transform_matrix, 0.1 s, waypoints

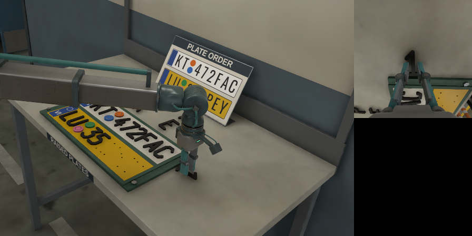R 654 -571 17, 0 0 -100, -100 -7 0, 19. Camera -6 -1157 710, 61 60 -51, 73 -68 7
matrix: 0.074 -0.997 -0.002 0.654 -0.997 -0.074 -0.005 -0.571 0.004 0.003 -1.000 0.017; gripper: 0.019

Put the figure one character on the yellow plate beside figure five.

matrix: 0.076 -0.997 -0.002 0.654 -0.997 -0.076 -0.005 -0.571 0.004 0.002 -1.000 0.009
